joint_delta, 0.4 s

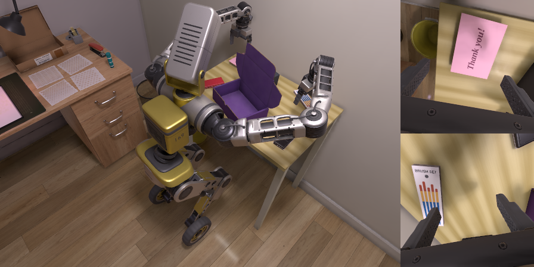R joints 113 47 -102 80 -70 90 -49, 515 -262 115, 6 14 -99, -99 15 -4, 86. L joints 110 17 -114 37 -65 95 -163, 603 227 110, -1 0 -100, 0 -100 0, 110. Torso joints 243. Base. Camera -413 -624 940, 41 48 -77, 76 -65 -1

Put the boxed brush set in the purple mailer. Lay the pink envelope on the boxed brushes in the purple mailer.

R421324508187509481502500 L441470501468487452500500 B500500500
